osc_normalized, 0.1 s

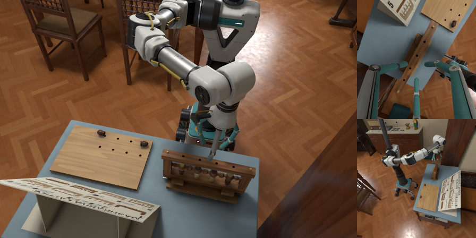R 643 -1 1026, 2 -4 -100, -100 7 -2, 54, tips 0 -35 199, 28 16 199, -28 17 200. Base. Camera 1142 -52 1758, -63 -8 -77, -18 98 5

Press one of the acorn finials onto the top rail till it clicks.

[0.000, 0.000, 0.000, 0.000, 0.000, 0.000, 0.38, 0.000, 0.000, 0.000, 0.000, 0.000, 0.000, 0.000, 0.000, 0.000, 0.000, 0.000, 0.000]
